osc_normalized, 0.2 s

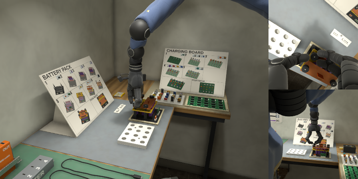R 728 -290 885, 1 -4 -100, 49 -87 4, 20, tips 0 -22 158, 15 20 160, -15 20 160. Base. Camera 459 615 1320, 27 -90 -35, -96 -30 1

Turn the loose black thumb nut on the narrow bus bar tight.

[-0.001, -0.003, 0.000, -0.007, 0.020, 0.400, 0.74, 0.000, 0.000, 0.000, 0.000, 0.000, 0.000, 0.000, 0.000, 0.000, 0.000, 0.000, 0.000]
